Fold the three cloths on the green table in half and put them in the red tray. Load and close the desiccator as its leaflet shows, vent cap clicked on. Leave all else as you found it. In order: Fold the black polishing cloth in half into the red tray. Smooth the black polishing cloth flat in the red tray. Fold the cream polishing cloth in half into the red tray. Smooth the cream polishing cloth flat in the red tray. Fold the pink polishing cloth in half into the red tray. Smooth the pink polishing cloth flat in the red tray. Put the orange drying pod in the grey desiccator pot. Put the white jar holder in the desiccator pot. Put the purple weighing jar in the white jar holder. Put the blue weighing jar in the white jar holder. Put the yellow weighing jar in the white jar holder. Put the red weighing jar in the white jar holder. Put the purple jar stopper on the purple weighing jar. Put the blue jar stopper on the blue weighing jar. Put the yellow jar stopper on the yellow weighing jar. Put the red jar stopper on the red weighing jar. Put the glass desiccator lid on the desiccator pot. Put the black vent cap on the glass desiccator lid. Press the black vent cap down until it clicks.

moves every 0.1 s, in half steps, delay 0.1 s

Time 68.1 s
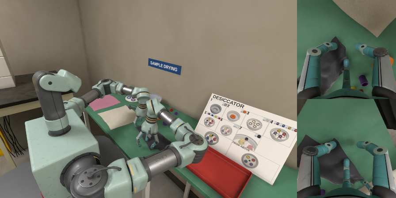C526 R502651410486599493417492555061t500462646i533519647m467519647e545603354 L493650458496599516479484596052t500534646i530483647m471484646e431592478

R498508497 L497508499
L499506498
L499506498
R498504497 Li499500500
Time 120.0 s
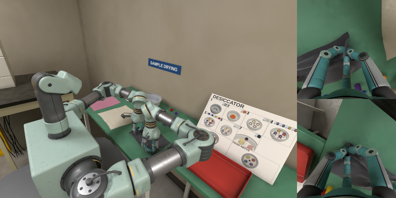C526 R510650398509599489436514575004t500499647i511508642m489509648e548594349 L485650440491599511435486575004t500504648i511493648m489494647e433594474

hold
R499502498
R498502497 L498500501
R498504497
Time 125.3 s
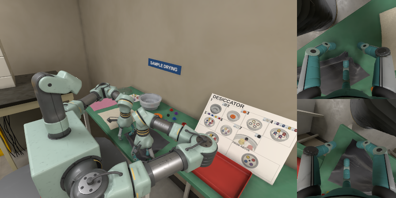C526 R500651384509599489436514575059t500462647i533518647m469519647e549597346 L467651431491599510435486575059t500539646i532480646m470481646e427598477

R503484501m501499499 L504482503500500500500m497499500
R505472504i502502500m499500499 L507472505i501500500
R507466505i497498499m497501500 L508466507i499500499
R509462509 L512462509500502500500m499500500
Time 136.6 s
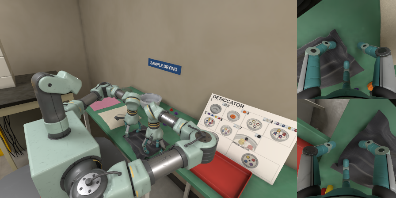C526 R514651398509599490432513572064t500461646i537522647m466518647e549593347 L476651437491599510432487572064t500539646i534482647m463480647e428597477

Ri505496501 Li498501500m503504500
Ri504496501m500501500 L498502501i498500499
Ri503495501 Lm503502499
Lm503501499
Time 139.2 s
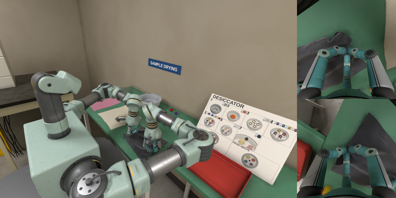C526 R512653400510599490432514572003t500492643i513508643m496503642e548594349 L478653436490599510432486572006t500511644i510496643m489496643e431598476

Rt500497502i504502502m497501502 Lt500501500i500498501m500498501
Rt500497502i504502502m497501502 Lt500501501i501497502m499497502
Rt500497502i505502503 Lt500501501i502497502m498497502
Rt500497502m497501502 Lt500501501m497496502
Rt500497502i505503503 Li502497502
Rt500497502 Lt500501500
Lt500504499i493502496m507502496
hold
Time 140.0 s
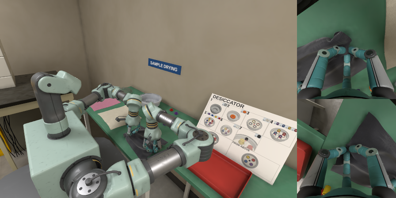C526 R512652400510599490432514572006t500491645i514508644m493505644e548594349 L478653436490599510432486572008t500514646i510496644m489496643e431598476

Lt500505500
Lt500507501i493502497
Lt500507501m507501497
Lt500507501
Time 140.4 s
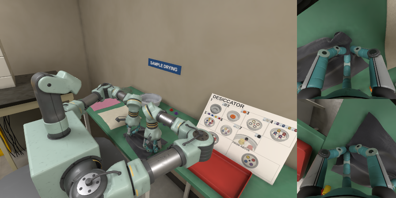C526 R512652400510599490432514572007t500491645i514508644m493505644e548594349 L478653436490599510432486572011t500521646i509497642m491497642e431598476

Rm496501502
Li493502497
Lm507501497
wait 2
Rt500496500i497498501m506496496
Ri495497498
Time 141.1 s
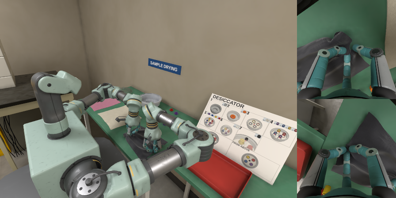C526 R512652400510599490432514572007t500491645i514508644m493505644e548594349 L478653436490599510432486572014t500526647i509497642m491497642e431598476

Rt500496500i494497498
Rt500494501i494496498m506496496
Rt500494501i494497498
Rt500493501m507497496
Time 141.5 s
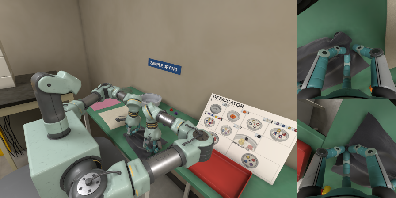C526 R512653400510599490432514572006t500485645i512506643m495502642e548594349 L478653436490599510432486572014t500526647i509497642m491497642e431598476

Rt500493501i494498498
Rt500493501
Rt500493501m507497496
hold
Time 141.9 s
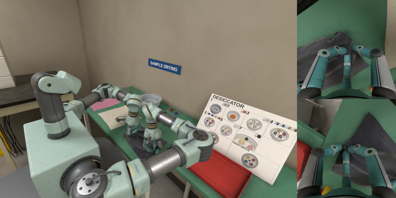C526 R512653400510599490432514572012t500477646i512506643m496501642e548594349 L478653436490599510432486572014t500526647i509497642m491497642e431598476

hold
Ri494498498
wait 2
R503502496
R503500496 L499496498
R503494496 L499492498
R501490497m507498496 L499488498
R501482497 L499482498m507501497
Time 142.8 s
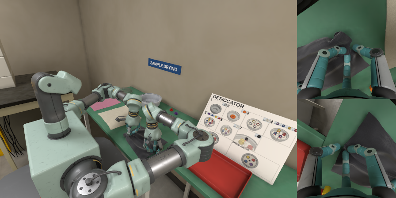C526 R512653400510599490432514572013t500473647i512505643m496500642e548594349 L478653436490599510432486572014t500526647i509497643m491497642e431598476

R498478497i493498497 L499476498
R498474497 L499474498m507501497
R499474498 L499474498
R499474498 L499474498
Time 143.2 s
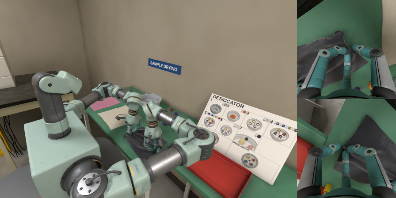C526 R512650399510599490432514572013t500473647i511504643m496499642e548592349 L478650436490599510432486572014t500526647i509497643m492498642e431595476

R499476498m508499496 L499476498i493502496
R499478498 L499478498m507501496
R499482498 L499482498
R499486498 L499486498
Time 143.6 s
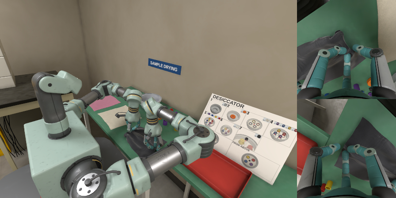C526 R512646400510599490432514572013t500473647i511504643m496499642e547589349 L478646436490599510432486572014t500526647i509497642m492498642e431593475

R499490498 L499490498m507501497
hold
hold
hold
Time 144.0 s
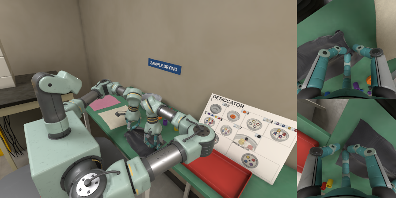C526 R512644400510599490432514572013t500473647i511504643m496499642e547588349 L478644436490599510432486572013t500526647i509497642m492498642e431591475

R499496498 L499496498
R499492498 L499492498
R499484498500502500500 L502484499
R499476498 L502476499
R502468499 L503468501500502500500
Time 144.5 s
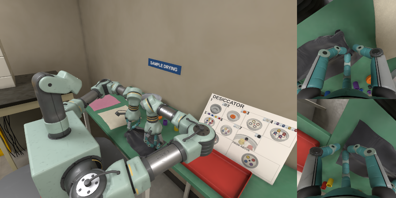C526 R513643400510599490432514572013t500473647i511504643m496499642e547587349 L478643436490599510432486572013t500526647i509498642m492498642e431591475

R502462499500502500500 L502462503
R502458499 L503458505
R503456501 L503456505500502500500
R503456501500502500500 L505456504
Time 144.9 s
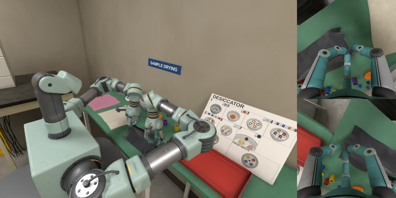C526 R513636400510599490433514573013t500473647i511504643m496499642e546583348 L479636437490599510433486573013t500526647i509498642m492498642e430586474

R502456499 L505456504
R502458499500504500500 L504458503500502500500
R502458499 L504456503
R502458499 L504458503500502500500
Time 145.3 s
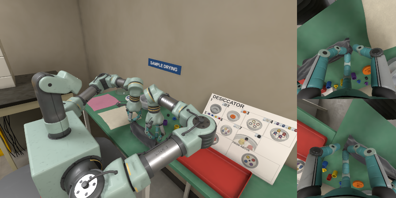C526 R514629400509599489434514574013t500473647i511504643m496499642e545578347 L480629438490599510434486574013t500526647i509498642m492498642e430581473

R503456501500502500500 L505456504502502499500
R503456501 L503458505
R502458499500502500500 L503458505500502500500
R500462500 L502462503500502500500
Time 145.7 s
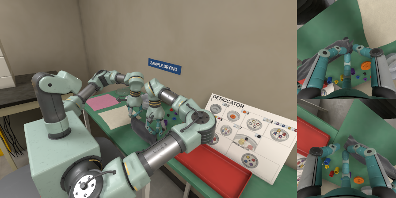C526 R514621401509599489435514575013t500473647i511504643m496499642e544572347 L481622439491599510434486574013t500526647i509497642m492498642e429575472

R500468500502502499500 L503468501
R500478500 L502476499500502500500
R501486497 L500486500
L500492500
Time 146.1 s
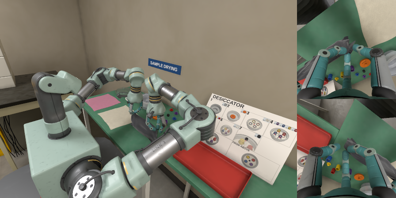C526 R514617401509599490436514575013t500473647i511504643m496499642e542568346 L481616440491599510435486575013t500526647i509497642m492498642e429571470

hold
hold
hold
hold
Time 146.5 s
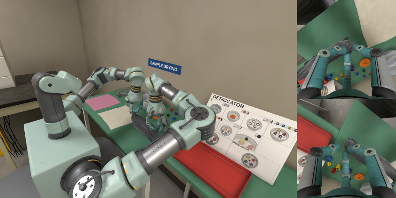C526 R515616401509599490436514575013t500473647i511504643m496499642e542568346 L481616440491599510435486575013t500526647i509497642m492498642e429570470

hold
hold
hold
hold
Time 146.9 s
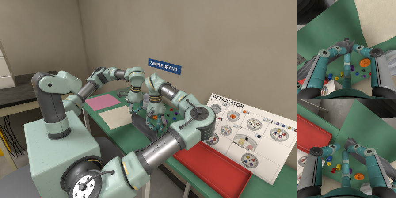C526 R515616401509599490436514575013t500473647i511504643m496499642e542568346 L481616440491599510435486575013t500526647i509497642m492498642e429570470

hold
hold
hold
hold
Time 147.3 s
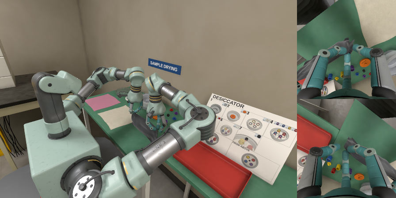C526 R515616401509599490436514575013t500473647i511504643m496499642e542568346 L481616440491599510435486575013t500526647i509497642m492498642e429570470

R495494496 L495496496
R494492494 L494494494
R490490490498500501500 L490490490503500501500
R486488487497500499500 L486486487
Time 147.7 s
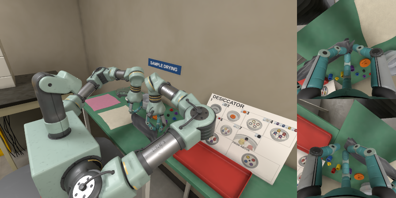C526 R514616400509599490436514575013t500473647i511504643m496499642e542567346 L481616439491599510435486575013t500526647i509497642m492498642e428570470

R481482483 L480482481504500503500
R478478480496500497500 L478478478504500503500
R478478480 L478478478
R481482483496500497500 L483482482503500501500
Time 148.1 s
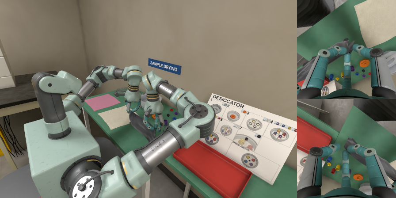C526 R511613398510599488436516575013t500473647i511504643m496499642e541565346 L478613437489599512436484575013t500526647i509497642m492498642e428568469

R486488487 L486488487
R491492491 L491492491501500502500
hold
R498496497
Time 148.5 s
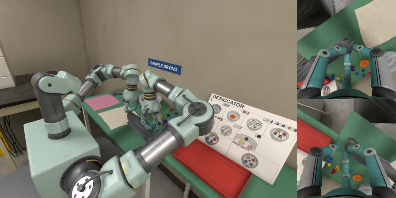C526 R509611396511598486436517575013t500473647i511504643m496499642e540563346 L475611435489599513436483575013t500526647i509497642m492498642e428566469

hold
hold
hold
hold
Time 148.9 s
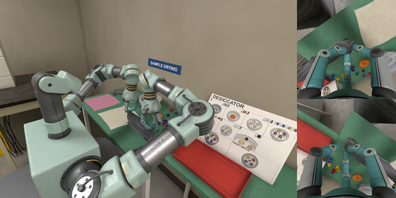C526 R509611396511598486436517575013t500473647i511504643m496499642e540563346 L475611435489598513436483575013t500526647i509497642m492498642e428566469

B500499500
B500497500
B500496500
B500495500
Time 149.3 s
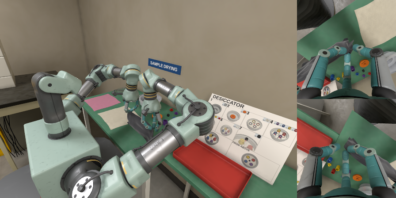C526 R509611396511598486436517575013t500473647i511504643m496499642e540563345 L476611434489598513436483575013t500526647i509497642m492498642e428566468

B500495500
B500494500
B500493500
B500492500
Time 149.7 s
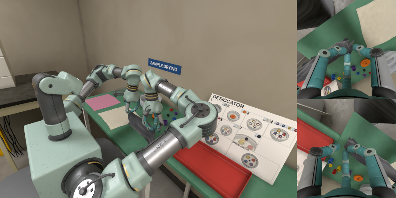C526 R511611394511598486436517575013t500473647i511504643m496499642e541563344 L477611433489598513436483575013t500526647i509497642m492498642e429566467

B500491500
B500490500
B499490500
B499489500
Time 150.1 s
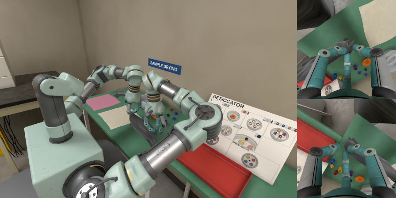C526 R513611391511598486436517575013t500473647i511504643m496499642e544563341 L480611430489598513436483575013t500526647i509497642m492498642e432566464

B500489500
B500489500
B500489500
B500488500
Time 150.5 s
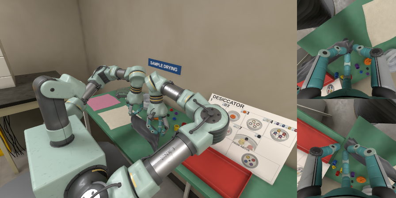C526 R516611387511598486436517575013t500473647i511504643m496499642e547563338 L483611426489598513436483575013t500526647i509497642m492498642e434566461

B500488500
B500489500
B500489500
B500489500
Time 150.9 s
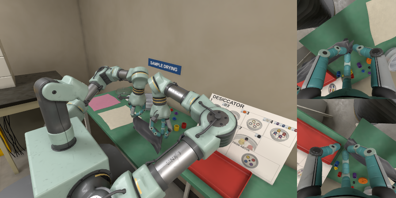C526 R519611384511598486436517575013t500473647i511504643m496499642e550563334 L486611422489598513436482575013t500526647i509497642m492498642e437566457

B499490500
B499490500
B500491500
B500491500
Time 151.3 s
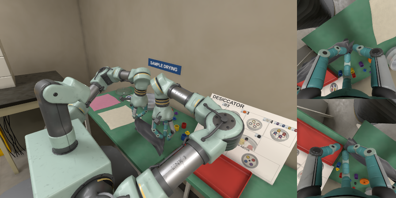C526 R521611380511598486436517575013t500473647i511504643m496499642e552563330 L488611419489598513436483575013t500526647i509497642m492498642e440566454

B500492500
B500493500
B500494500
B500495500
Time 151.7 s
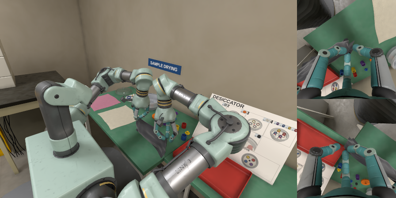C526 R524611378511598486436517575013t500473647i511504643m496499642e554563328 L490611417489598513436482575013t500526647i509497642m492498642e442566451

B500496501
B500497500
B500498500
hold
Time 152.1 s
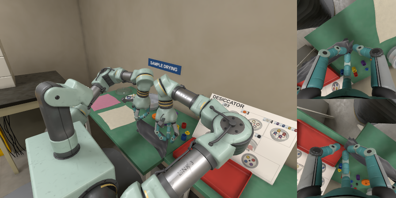C526 R525611377511598486436517575013t500473647i511504643m496499642e556563327 L491611416489598513436483575013t500526647i509497642m492498642e443566450

B500499500
B500498500
B500497500
B500496500
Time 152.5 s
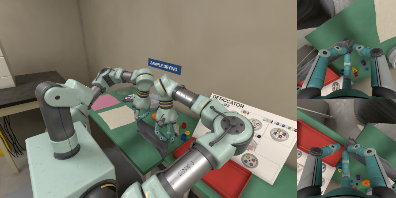C526 R525611377511598486436517575013t500473647i511504643m496499642e556563326 L491611415489598513436483575013t500526647i509497642m492498642e444566449

B500495500
B500494500
B499493500
B499491500
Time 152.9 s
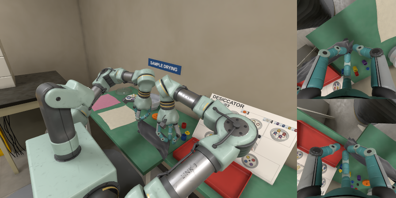C526 R526611375511598486436517575013t500473647i511504643m496499642e557563325 L493611414489598513436483575013t500526647i509497642m492498642e445566448

B500490500
B500490500
B500490500
B500489500
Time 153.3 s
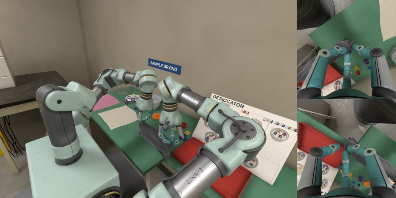C526 R529611372511598486436517575013t500473647i511504643m496499642e559563322 L495611410489598513436483575013t500526647i509497642m492498642e447566445

B500489500
B500489500
B500489500
B500489500
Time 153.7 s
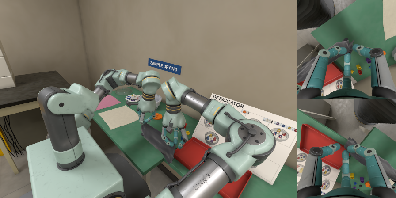C526 R532611368511598486436517575013t500473647i511504643m496499642e562563318 L498611407489598513436483575013t500526647i509497642m492498642e450566441

B499489500
B499490500
B500491500
B500492500
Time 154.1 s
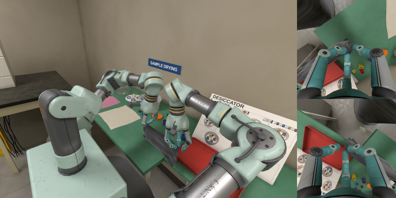C526 R534611365511598486436517575013t500473647i511504643m496499642e565563315 L501611404489598513436482575013t500526647i509497642m492498642e453566438

B500493500
B500494500
B500495500
B500496500
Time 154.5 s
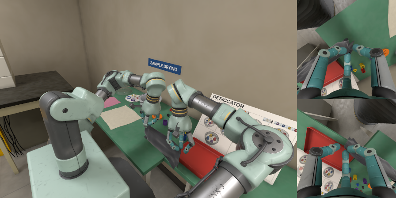C526 R536611363511598486436517575013t500473647i511504643m496499642e567563313 L503611402489598513436483575013t500526647i509497642m492498642e455566436

hold
B500498500
B502491500
B506478500
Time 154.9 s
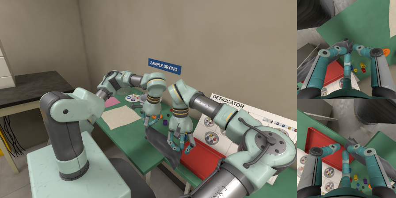C526 R537611362511598486436517575013t500473647i511504643m496499642e568563312 L503611401489598513436483575013t500526647i509497642m492498642e455566435

B510463500
B513450500
B514442500
B515440500
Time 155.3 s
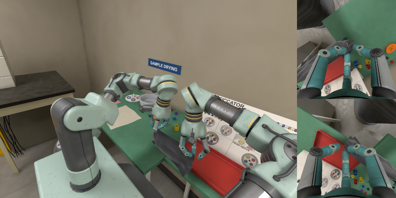C526 R550611353511598486436518575013t500473647i511504643m496499642e579563303 L517611392489598513436483575013t500526647i509497642m492498642e467566427

B514443500
B513450500
B510460500
B507474500
